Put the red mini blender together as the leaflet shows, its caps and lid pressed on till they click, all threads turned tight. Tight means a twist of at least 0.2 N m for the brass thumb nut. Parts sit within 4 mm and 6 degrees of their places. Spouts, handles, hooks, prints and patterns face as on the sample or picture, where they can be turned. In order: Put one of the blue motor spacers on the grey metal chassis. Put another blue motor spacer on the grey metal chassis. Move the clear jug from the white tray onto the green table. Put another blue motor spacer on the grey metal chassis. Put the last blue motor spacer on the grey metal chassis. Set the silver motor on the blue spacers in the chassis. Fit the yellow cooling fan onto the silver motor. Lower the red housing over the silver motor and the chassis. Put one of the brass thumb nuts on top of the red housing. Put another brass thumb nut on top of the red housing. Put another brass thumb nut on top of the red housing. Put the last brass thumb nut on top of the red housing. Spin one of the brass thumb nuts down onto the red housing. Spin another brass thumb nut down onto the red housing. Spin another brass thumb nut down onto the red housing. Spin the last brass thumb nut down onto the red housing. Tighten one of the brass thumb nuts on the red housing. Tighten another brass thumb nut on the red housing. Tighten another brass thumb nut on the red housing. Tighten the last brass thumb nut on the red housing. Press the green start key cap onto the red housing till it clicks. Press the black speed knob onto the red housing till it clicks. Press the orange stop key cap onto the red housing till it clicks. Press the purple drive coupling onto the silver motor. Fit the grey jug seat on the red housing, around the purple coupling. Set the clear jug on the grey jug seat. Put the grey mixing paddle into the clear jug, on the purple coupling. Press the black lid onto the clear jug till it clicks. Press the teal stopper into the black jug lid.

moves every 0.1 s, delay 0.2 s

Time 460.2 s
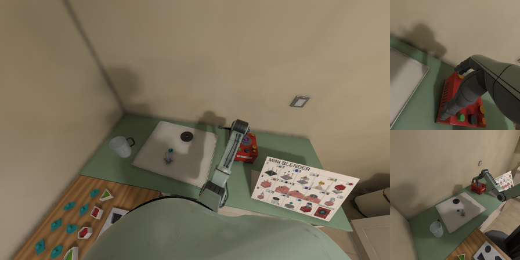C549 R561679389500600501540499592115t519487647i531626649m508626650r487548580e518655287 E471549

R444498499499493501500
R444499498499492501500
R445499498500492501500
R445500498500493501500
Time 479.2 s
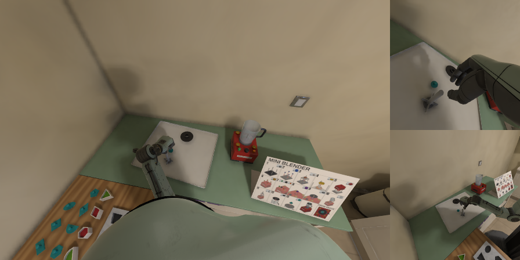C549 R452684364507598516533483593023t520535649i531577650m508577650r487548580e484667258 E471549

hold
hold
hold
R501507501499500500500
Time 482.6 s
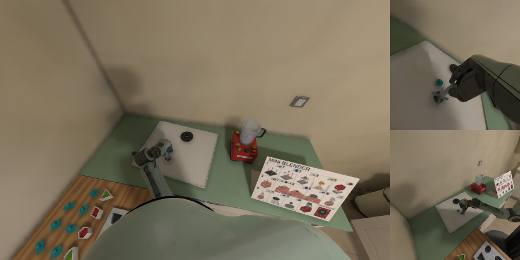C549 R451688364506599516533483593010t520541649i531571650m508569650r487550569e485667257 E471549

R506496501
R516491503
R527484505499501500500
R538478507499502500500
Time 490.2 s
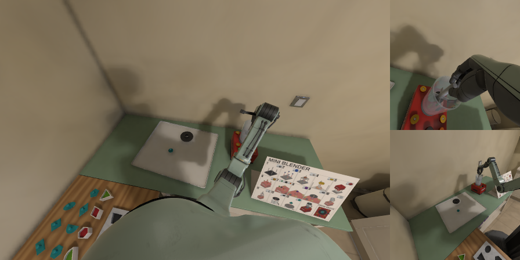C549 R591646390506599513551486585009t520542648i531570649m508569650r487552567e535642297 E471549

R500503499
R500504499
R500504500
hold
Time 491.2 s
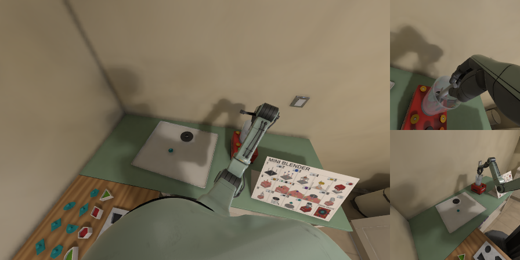C549 R591646390506599513551486585009t520542648i531570649m508569650r487552567e535642297 E471549

R499500501
R498500500
R498500498
hold
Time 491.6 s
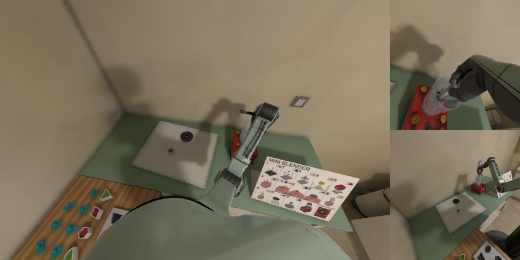C549 R591646390506599513551486585009t520542648i531570649m508569650r487552567e535642297 E471549

R501500498
R501500498
R502500498
R502500499
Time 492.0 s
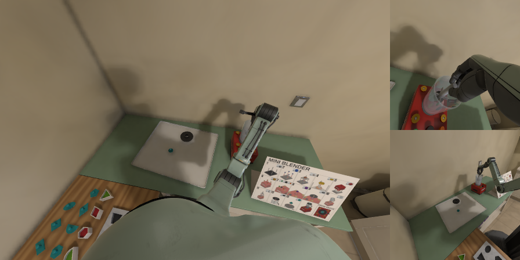C549 R591646389506599513551486585009t520542648i531570649m508569650r487552567e535643297 E471549

R502500500
R501500501
R501500502
R501500502
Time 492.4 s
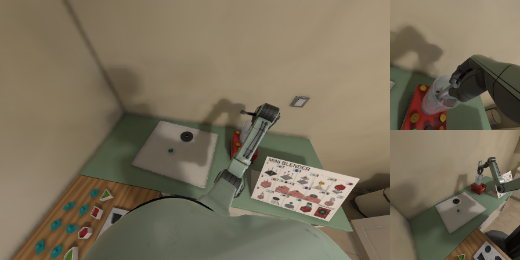C549 R591646389506599513551486585009t520542648i531570649m508569650r487552567e535643296 E471549

R500500502t500509497i499495498m500497499
R499500502
R498500502
R498500501
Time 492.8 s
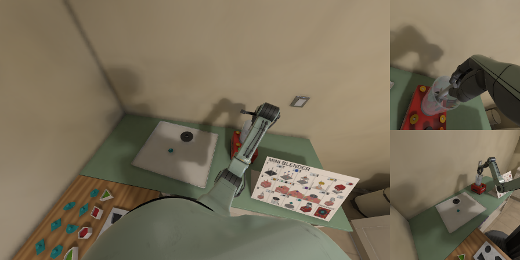C549 R592646390506599513551486585010t520541648i531571649m508569650r487552567e535642297 E471549

R498501499
R499502497
R500503498
R501504499t501511497i499494498
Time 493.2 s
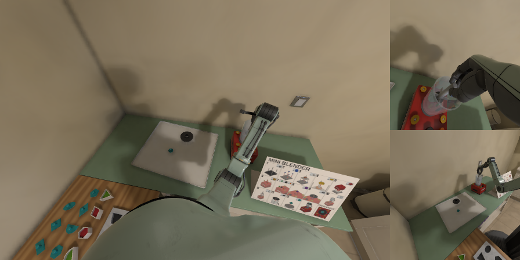C549 R591646390506599513551486585010t519541648i531571649m508569650r487552567e535642297 E471549

Rt501513496i499493498m500495498
R500504500
hold
hold
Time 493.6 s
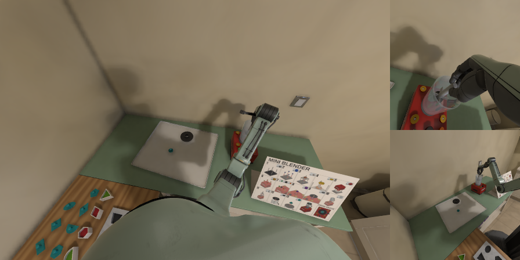C549 R591646390506599514551485585009t519542648i531570649m508569650r487552567e535643297 E471549

R500496500
R500489500
R500483500
R500480499
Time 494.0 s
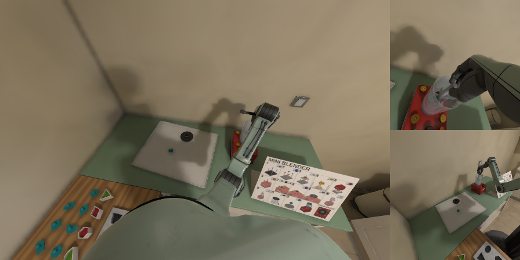C549 R591645389506599513551486585009t519542648i531570649m508569650r487552567e535642297 E471549

R500480499
R499480500
R499481500
R500481500
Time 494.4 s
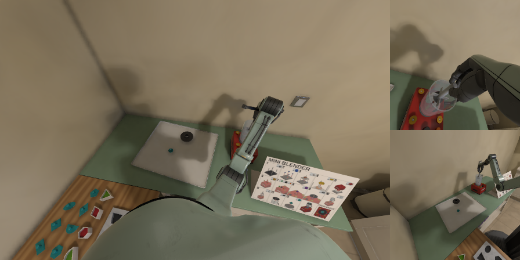C549 R591636389506599513551486585009t519542648i531570649m508569650r487552567e537639300 E471549

R500481500
R500481500
R500481500
R500484500t502513497i498492498
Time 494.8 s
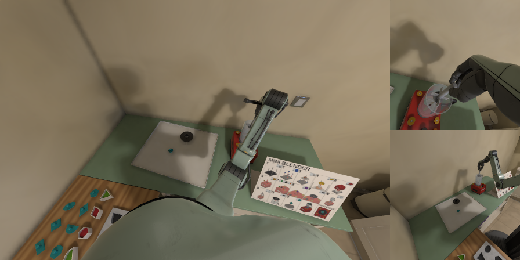C549 R591628389506599513551486585009t519542648i531570649m508569650r487552567e539635303 E471549

R500491500
hold
hold
hold
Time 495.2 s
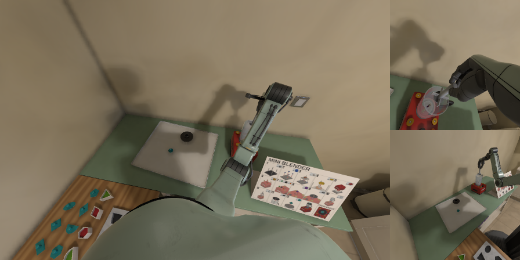C549 R591623389506599513551486585009t519542649i531570650m508569650r487552567e541632305 E471549

R499504499498500500500
R499509499497500500500
R499514500
R499518500
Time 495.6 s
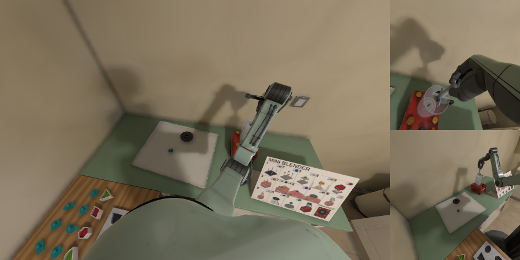C549 R591624389506599511551487585009t519542649i531570650m508569650r487552567e541632305 E471549

R500519500
R500519500
R500519500
R500519500
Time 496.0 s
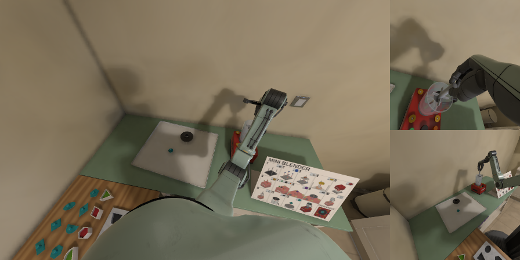C549 R591632389506599510551488585009t519542649i531570650m508569650r487552567e539635303 E471549

R500520500
R500519500
R499516499
R499513499t503513496
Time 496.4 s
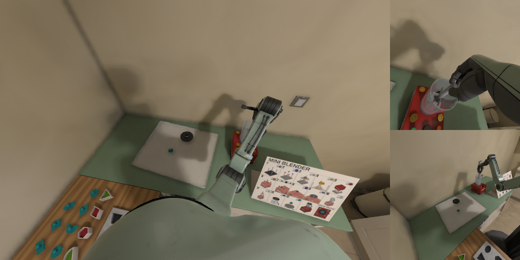C549 R591640389506599510551488585009t519542649i531570650m508569650r487552567e537639300 E471549

R500510500
R500508500
Rt502511496i498493497
Rt502509497i498494498m500496499
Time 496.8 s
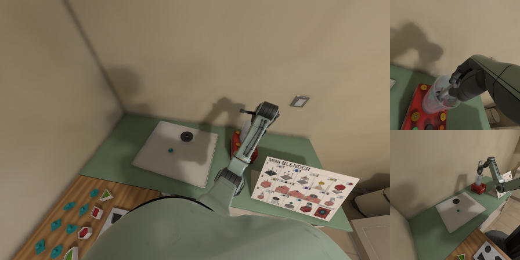C549 R591646389506599510551488585009t520542649i531570650m508569650r487552567e535642298 E471549

hold
Ri499495498m500497499
R500501500
R500509500
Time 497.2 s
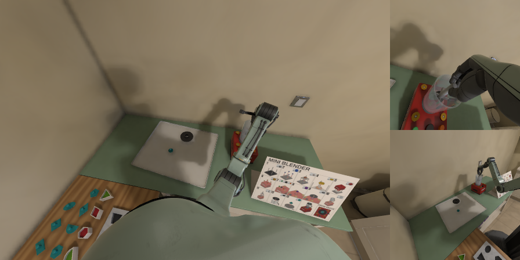C549 R591647389506599510551488585010t520541649i530571650m508569650r487552567e535642297 E471549

R499517500
R499519500
R499518499
R500513499
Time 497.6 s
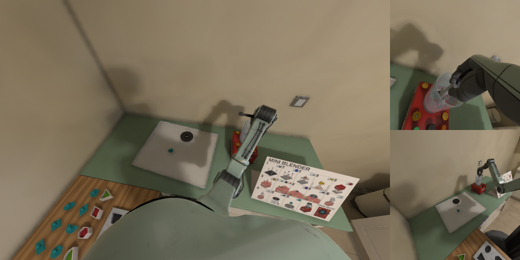C549 R591653389506599510551488585010t520541648i530571649m508569650r487552567e533644295 E471549

R500509500
R500504500
hold
hold
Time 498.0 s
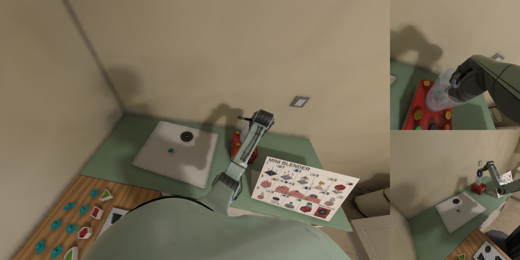C549 R591657389506599510551488585010t520541648i530571649m508569650r487552567e533645294 E471549

Rt501505499i499497499m500498499
Rt499500500i500499500m500499500
Rt500499500i500501500m500501500
hold
Rt500499500i500501500m500502500
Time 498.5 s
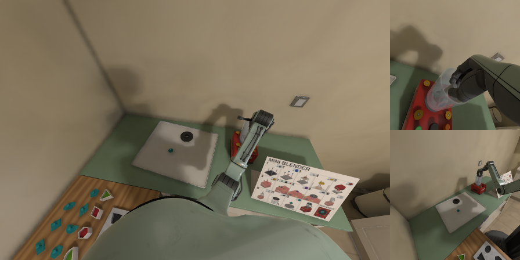C549 R591657389506599510551488585011t520540649i530571650m508569650r487552567e533646294 E471549

Ri500501500m500502500
Rt500498500i500502500m500502500
Rt500499500
hold
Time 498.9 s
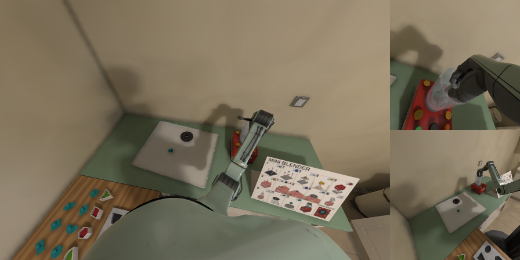C549 R591657389506599510551488585014t520539649i531573650m508571650r487552567e533646294 E471549

Rm500503500r500498505
R500493500i500499500m500502500r500498506
R500481500r500499506
R500473500r500499506
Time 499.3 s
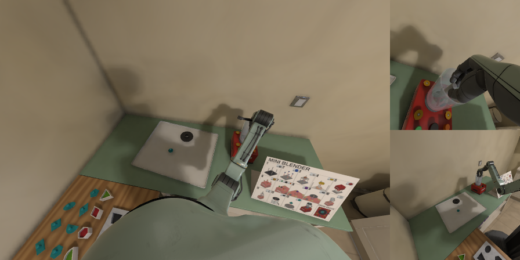C549 R591657389506599510551488585017t520538649i531574650m508574650r487551570e533646294 E471549

R499472500i500501500r500499506
R500479500i500501500r500498505
R500490500r500499503
hold
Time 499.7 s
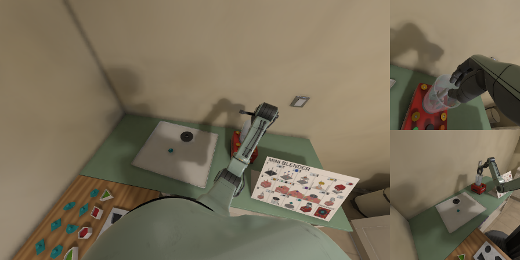C549 R591646389506599511551488585018t520538649i531574650m508574650r487549578e535642297 E471549

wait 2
Rt500495501i500507502m499496497
Rt499480503i497524504m498483482
Rt499463502i496539502m499476460
Rt500458498i492540497m500484450
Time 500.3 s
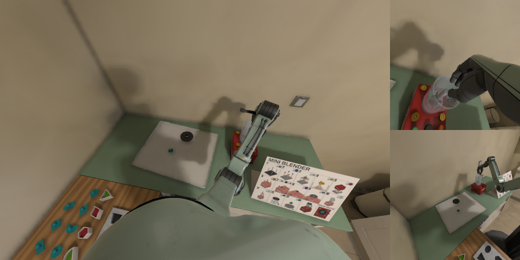C549 R591644389506599510551488585021t520535650i531579651m508571648r487548580e536641298 E471549

Rt501469495i493526494m501495464
Ri494511496
Rm501501495
Ri498505498m500502496
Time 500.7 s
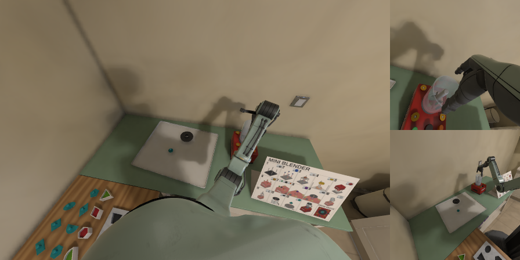C549 R591644389506599510551488585073t520493649i523620650m507551597r487548580e536641298 E471549

hold
R496498501t499509501i499497500
R488495503t500512501i500493500
R477501507499500501500t500514501i500492500
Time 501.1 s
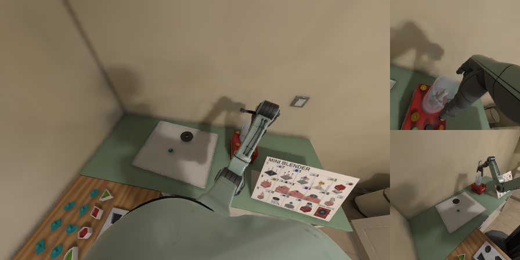C549 R591644389506599510551488585081t520487647i520621650m508553590r487548580e536641298 E471549

R465513510t500511500i500493499
R457522513499500501500t500511500i500493499
R454525514499500500500t500509499i500491500
R455525514498500500500t500510493i500490495
